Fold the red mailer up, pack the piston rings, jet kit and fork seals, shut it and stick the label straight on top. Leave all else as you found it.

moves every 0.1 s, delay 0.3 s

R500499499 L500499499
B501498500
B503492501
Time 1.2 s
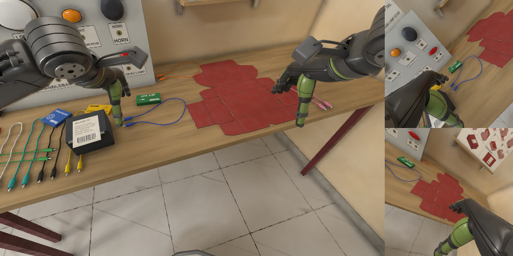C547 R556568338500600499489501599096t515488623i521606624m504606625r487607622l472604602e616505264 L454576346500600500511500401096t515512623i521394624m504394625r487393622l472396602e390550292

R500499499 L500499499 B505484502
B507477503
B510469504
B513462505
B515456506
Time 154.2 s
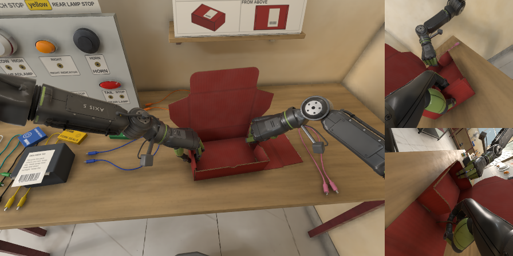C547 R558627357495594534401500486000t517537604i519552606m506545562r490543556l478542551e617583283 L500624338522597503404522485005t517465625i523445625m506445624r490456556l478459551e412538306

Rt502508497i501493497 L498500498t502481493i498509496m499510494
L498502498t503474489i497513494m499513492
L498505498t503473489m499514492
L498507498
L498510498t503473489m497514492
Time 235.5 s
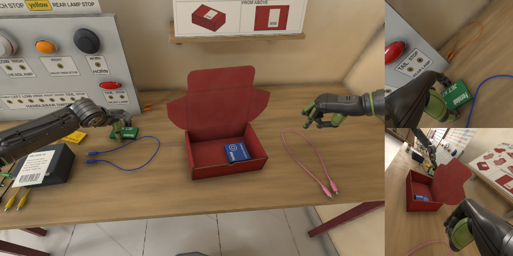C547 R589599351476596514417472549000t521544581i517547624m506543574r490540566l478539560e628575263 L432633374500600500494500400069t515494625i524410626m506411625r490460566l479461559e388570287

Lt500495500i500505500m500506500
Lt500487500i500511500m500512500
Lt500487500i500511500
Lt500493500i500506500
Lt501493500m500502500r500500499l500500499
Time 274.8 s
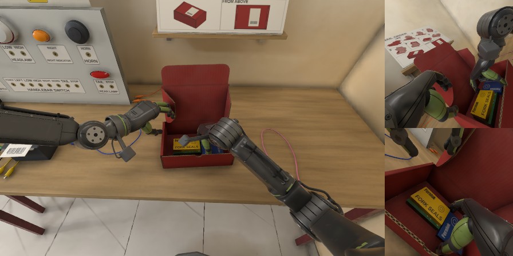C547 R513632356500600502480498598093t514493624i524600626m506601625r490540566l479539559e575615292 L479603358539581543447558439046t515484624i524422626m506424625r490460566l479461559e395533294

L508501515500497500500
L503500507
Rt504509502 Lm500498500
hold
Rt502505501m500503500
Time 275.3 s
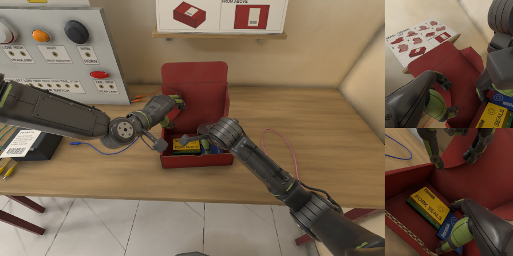C547 R513632355500600502480498598092t515493625i524600626m507600625r490540566l479539559e575615291 L487602365532581550457559432047t515484624i524422625m507423625r490460566l479461559e409528303

Rt501507502i500497501m500497501r500500498l500500499 Lm499498500
Rt500511502i499494501m500494501r500500497l500500497
Rl501500497 Li500501501
Rt500510502i500498500m500497501r500500497
Rt501508502m500498501r500500497l501501497
R502518497t501507502i500501500m500499501 Lm500499501
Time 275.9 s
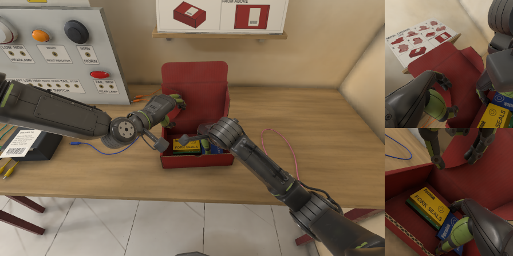C547 R513632356500600502480498598092t515492624i524598626m506599624r490540565l479539558e575615291 L487602366532580550457559432047t515484624i524422625m506422625r490460566l479461559e409528303

Rt501506501m500500501r500501498l500501499
Rt501505501i500502500
Rt501504501r500501501l500500501
Rl500500502 Lm499500500
Rt501504501m500501501r500500502
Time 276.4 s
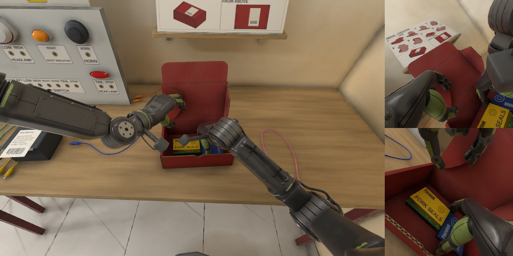C547 R513632356500600502480498598092t514491624i523598626m506599624r490541561l479540554e575615291 L487602366532580550457559432047t515484624i524423626m506421626r490460566l479461559e409528303

Rr500500502l500500502
Rt501503501
Ri500502499l500499501
Rr500499501 Lm501500500
R502518497l500500501 L500502503
hold
L500502503
hold
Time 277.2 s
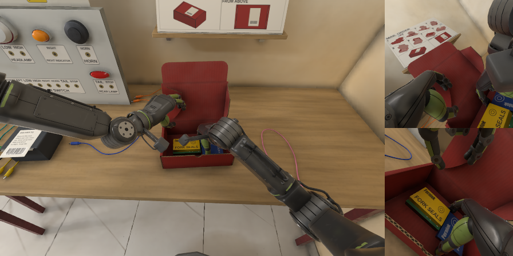C547 R513633356499600502480498598092t514491624i523598626m506599624r490541564l479539557e575615291 L487602366532580550457559432047t515484624i524423626m506422626r490460566l479461559e409528303

hold
L499500499500501501500m499500500
Rr500500501 L490500490499504501500
L482498480499507501500t500496501i500505500m499505500
L483492475500504500500m500505500
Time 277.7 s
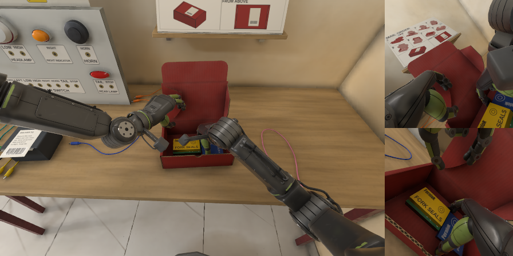C547 R513633356500600502480498598093t514491624i523599625m506599624r490540564l478540558e575615291 L487602366532580550458559432046t515484624i524423626m507422625r490460566l479461559e409529303

L490488476500499499500t500499500i500502500m500501500
L497491486t500490498i499506499m500504499r500500499l500500499e499489494
Lt500498500i500501500m500501500r500500501l501500500e509488501
R503516497m501501502 L503497499500498500500r500500501l500500501
R503510497t501502501i501501500m501502502 L505487490502492499500l500500501
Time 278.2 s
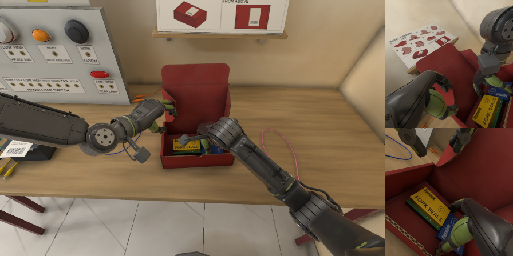C547 R513633356500600502480498598093t514491624i523599625m505599624r491540565l478540558e575615291 L480599356534581549454559434039t515481625i524427626m506427625r490460566l479461559e400526295

R503501497t501505501i501495500m501495502r500500501l500499501 L505479483503488499500i500499500e521475501
R504490497497500500500t501505500 L503485486502491500500e519478501
R504482498 Le510491501
R502485498499500500500t500501499i500498500 L500499498
R500493498t500502499
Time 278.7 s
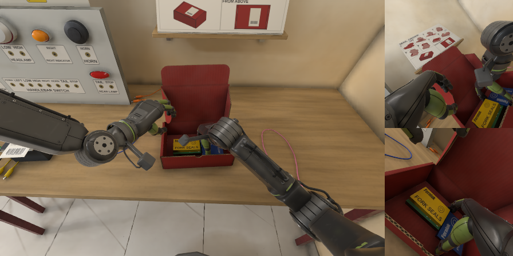C547 R513632355500600501480499598091t515493625i524599626m507600625r491540565l478539559e575614291 L481594350530579554462562431035t515478625i524428626m506428625r490460566l478461560e406517295

Rt500509501i499495500m499495499
Rt501525501i499487501m499487499r500500498l501501498
Rt499500500i500501500m500501500r499500500l501500500
Rt500493499
Rr500500501 L500498498
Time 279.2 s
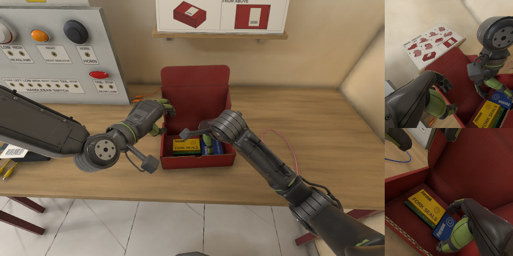C547 R514628354500600499480501598078t515500624i524592626m507593625r491540566l478539559e575613293 L481593349528579555464562430036t515478625i524428626m506428625r490460566l478461560e408515295

Rt500495499 L500498497
hold
hold
R500491500501497499500 L494492488500505499500t500503500i500498500m500497500e478503486
R500484501502492499500t500507500i500495500m500494500 L486486477500511499500t500504500i500497500m500496500e455507469
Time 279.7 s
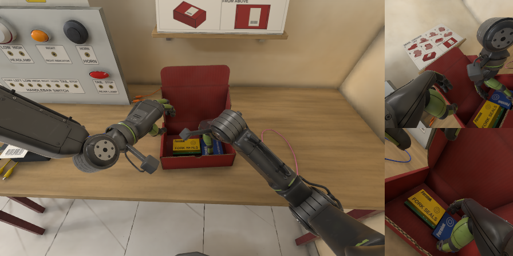C547 R514628354500600499480501598078t515500624i524593626m506594625r490540566l479539559e575613293 L481592348528579555464562430036t515478625i524428626m506428625r490460566l478461560e408515294

R500487500503488499500t500513500i500489500m500488500 L476483472500513500500i500497500e440515453
R501494498503484498500t500513500i500489500m500488500 L469482474500513500500e437523441
R502499497502482498500t500512500i500489500m500488500 L466483478500512500500e443529435
R503500497502482498500t500510500i500488500m500488500 L468486482500510500500e457531439
R504500498503482498500t500509500i500489500m500495500 L481491489500506500500e477521462
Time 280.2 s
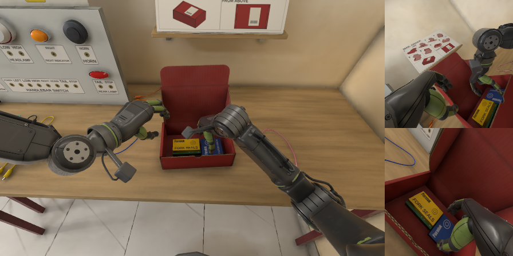C547 R514623354502600501470499595067t515506624i524588626m506588625r490540566l479539559e576611294 L475588341535579551456562435042t515482625i524425626m506424625r490460566l478461560e391517282

R503500498503482498500t500502500i500494500m500495500 Le492508487
R504500498502482498500t500502500i500497500m500497500
R504500497502482498500t500502499i500497499m500498499
R503499496502482498500t501514497i499493498m500494498r500501498l500501499
R502499496503482498500t500504499i500498499m500497499r500501500l500501500
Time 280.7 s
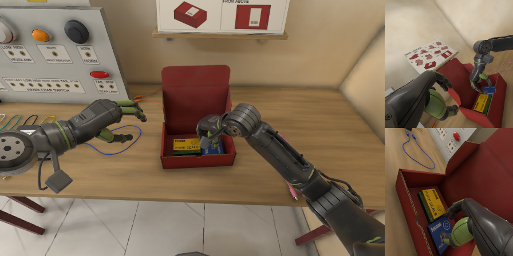C547 R516623354505600507439497579037t515521624i524571626m506574625r490540566l479539559e585608294 L463582333542578546447562442043t515482625i524424626m506424625r490460566l478461560e373529259

R502499497503482498500t501510498i499496499m500494499r500500498l500501499
R503499497502482498500t499494502i500504501m500503501r500500501l500500501
R504500497502482498500m500503501
R503500497502482498500
R503500497502483498500
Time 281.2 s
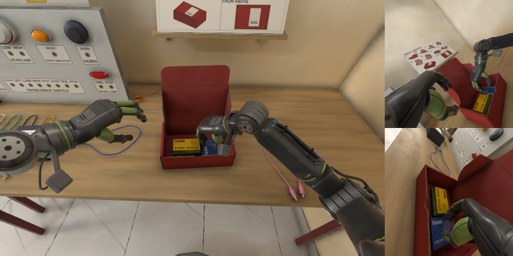C547 R517623352506599514416497554023t516529623i523566624m506567624r490541565l479540559e591604294 L463582333542578546447562442043t515482625i524424626m506424625r490460566l478461560e373529259

R503502497502485498500
R501509498502489499500
R501515499501494499500
R501511499
R500503499
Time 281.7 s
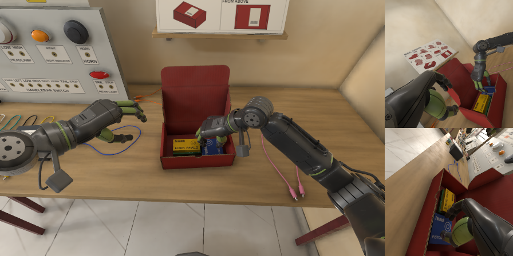C547 R518624351505598519403500524031t515524625i523570625m506570625r490541566l479539559e594600295 L463582333542578546447562442043t515482625i524424626m506424625r490460566l478461560e373529259

hold
Ri501501501m500501501 L500499499
Ri501502501
L502499499500501500500
L505497497500503499500
L510496494499505499500
L515494492499507498500
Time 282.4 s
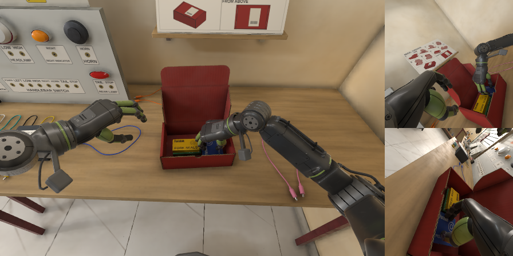C547 R518628352504598521402500519032t515523625i524569625m506570626r490541566l479539559e594601294 L463582333542578546447562442043t515482625i524424626m506424625r490460566l478461560e373529259

Ri501503501 L519493489499509498500
Ri501504501 L521493487499511498500e501506507
Ri501504500 L523493484499513498500e502508509
L523493483498514499500
L521493482498513500500
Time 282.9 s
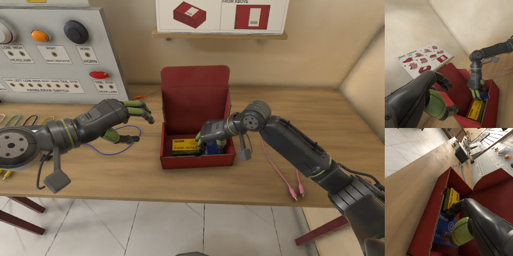C547 R518628352504598521402500519032t515523625i524569625m506571626r490541566l479539559e594601294 L470580330548578540443563447043t515482625i524424626m506424625r490460566l478461560e373531261

L518494482498513501500
Ri500503501 L516495483498512502500e499518508
L512496487498509504500e501519509
L508497491498506506500e502519509
L504498496499503506500e501519507
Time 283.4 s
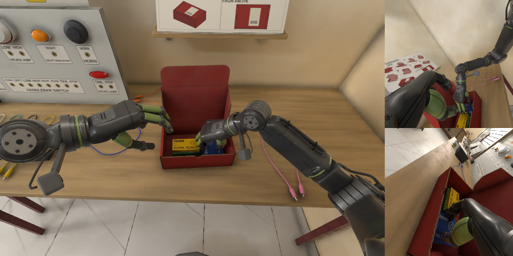C547 R518628352504598521402500519032t515523625i524570625m506571626r490541566l479539559e594601294 L481577321557579524432561460043t515482625i524424626m506424625r490460566l478461560e374536265

L500498501499500506500e501520506
L496497507500496506500e500519504
L493496512501493506500e501518504
Re499503500 L490494516501490505500e501518503
Re499502499 L486492519501487503500e501518501
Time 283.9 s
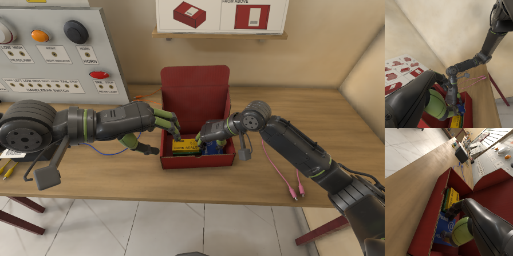C547 R518628352504598521402500519033t515523625i524571625m506571626r490541566l479539559e594601294 L484576317550585516422552465043t515482625i524424626m506424625r490460566l478461560e374546269

Ri500502500 L483491521501485502500e500518499
L482491521501484501500e500517499
L481490520502484500500e500514498
L481489519502484499500e500513498
L482490516501486499500e501510499
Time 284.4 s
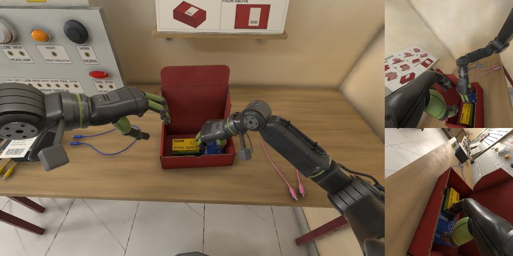C547 R518628351504598521402500519033t515523625i524571625m506571626r490541566l479539559e594601294 L477573327538588526427547450043t515482625i524424626m506424625r490460566l478461560e374556270

L485492513501488499500e500508499
L487493509501490499500e501506499
Ri500501501 L491495505501494499500e500505498
L496497503501497499500
Ri501501501
